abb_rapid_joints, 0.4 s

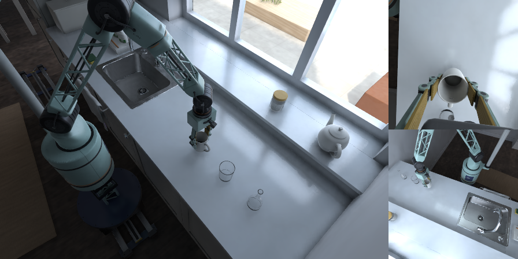R joints 49 33 115 1 33 -132, 481 -510 994, 0 1 -100, 99 -14 0, 75. Torso joints 161. Base. Camera -88 -986 2045, 45 42 -79, 68 -74 0
MoveAbsJ [48.8,33.3,114.5,1.2,32.6,-131.9], vmax, fine, tool0;
g_MoveTo 74.9;
Set_torso [161.1];
Set_base [0.0,0.0,0.0];

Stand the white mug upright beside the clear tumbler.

MoveAbsJ [49.1,33.8,114.3,-0.1,31.6,-131.2], vmax, fine, tool0;
g_MoveTo 61.5;
Set_base [0.0,-0.1,0.0];
